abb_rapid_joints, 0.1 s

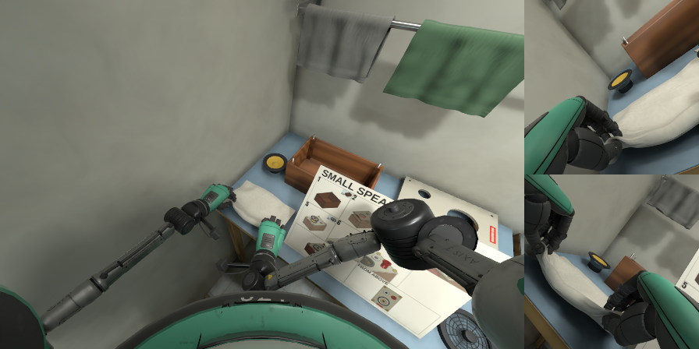R joints 49 12 -122 92 -17 -103 130, 358 -26 46, 54 -11 -84, 81 -21 55, 1, tips 16 41 123, 20 58 125, 4 57 124, -12 53 120, -27 54 109. L joints 4 35 -37 93 29 -13 2, 461 109 50, 35 -22 -91, -77 48 -41, 1, tips 16 -40 124, 23 -55 126, 4 -56 125, -12 -54 120, -28 -51 109. Torso joints 392. Base. Head 0 50. Camera 83 -11 668, 63 0 -77, 0 -100 -1
T_ROB_R: MoveAbsJ [49.5,12.2,-122.2,91.6,-17.1,-103.2,130.0], vmax, fine, tool0;
T_ROB_R: g_MoveTo 1.2;
T_ROB_R: Set_thumb [15.5,41.1,122.6];
T_ROB_R: Set_index [20.2,58.0,125.1];
T_ROB_R: Set_middle [3.8,56.6,124.4];
T_ROB_R: Set_ring [-11.9,53.5,120.3];
T_ROB_R: Set_little [-26.8,53.7,109.2];
T_ROB_L: MoveAbsJ [3.6,35.2,-36.6,93.1,28.8,-13.1,2.1], vmax, fine, tool0;
T_ROB_L: g_MoveTo 1.1;
T_ROB_L: Set_thumb [15.9,-39.6,123.5];
T_ROB_L: Set_index [23.3,-55.3,125.8];
T_ROB_L: Set_middle [3.8,-56.2,125.4];
T_ROB_L: Set_ring [-12.1,-53.6,120.0];
T_ROB_L: Set_little [-27.5,-51.0,109.3];
Set_torso [392.2];
Set_base [0.0,0.0,0.0];
Set_head [-0.1,50.0];

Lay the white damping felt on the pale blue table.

T_ROB_R: MoveAbsJ [46.7,11.3,-121.2,89.4,-19.1,-102.8,129.5], vmax, fine, tool0;
T_ROB_R: g_MoveTo 0.0;
T_ROB_R: Set_thumb [18.2,63.5,112.0];
T_ROB_R: Set_index [20.4,43.4,119.6];
T_ROB_R: Set_middle [4.3,50.4,121.4];
T_ROB_R: Set_ring [-11.9,54.3,120.3];
T_ROB_R: Set_little [-26.9,54.2,109.3];
T_ROB_L: MoveAbsJ [2.7,36.0,-37.0,92.4,29.1,-11.4,2.1], vmax, fine, tool0;
T_ROB_L: g_MoveTo 0.1;
T_ROB_L: Set_thumb [18.2,-65.6,111.4];
T_ROB_L: Set_index [20.1,-38.8,118.7];
T_ROB_L: Set_middle [4.3,-48.7,121.9];
T_ROB_L: Set_ring [-12.2,-54.0,120.3];
Set_base [0.0,-0.1,0.0];
